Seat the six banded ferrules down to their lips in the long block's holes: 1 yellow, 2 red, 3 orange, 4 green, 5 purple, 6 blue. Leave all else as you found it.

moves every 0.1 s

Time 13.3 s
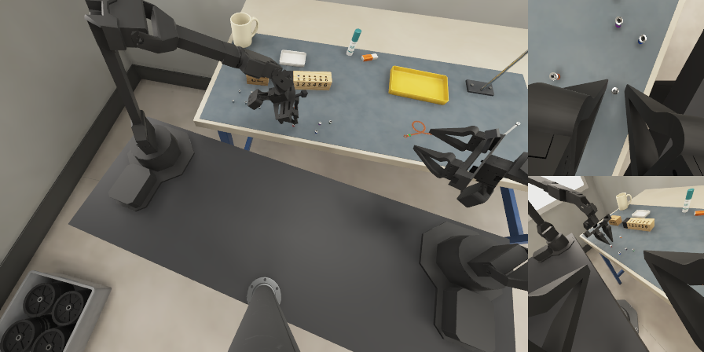C566 R588604317438540568574500568066 L527652367536593495488499401022

hold
hold
hold
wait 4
L500502499
L500505498
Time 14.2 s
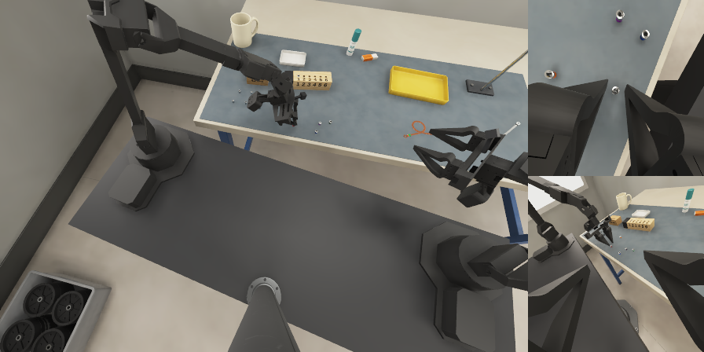C566 R588604317438540568574500568066 L527653366536593495488499401022

L500506498
L500505499
L501503499
hold
hold
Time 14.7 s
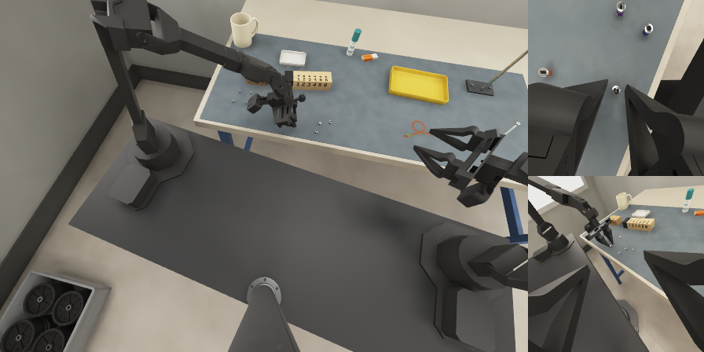C566 R588604317438540568574500568066 L527655366536593495488499401022

hold
L501499499500500499478
hold
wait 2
L503489500501500498500
L507473501502500495500
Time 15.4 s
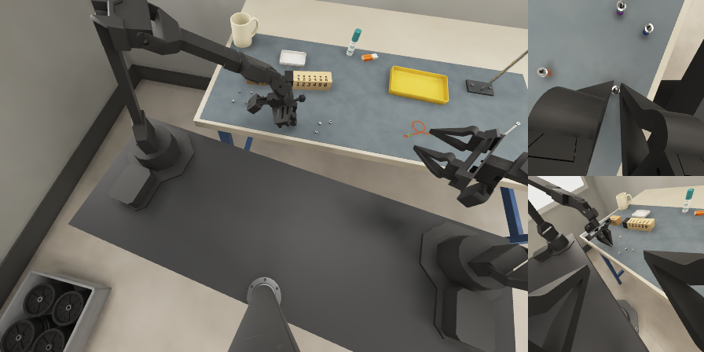C566 R588604317438540568574500568066 L527656366536593494488499401009

L508462501502500494500
L509457502
L509459502
L508468501
hold
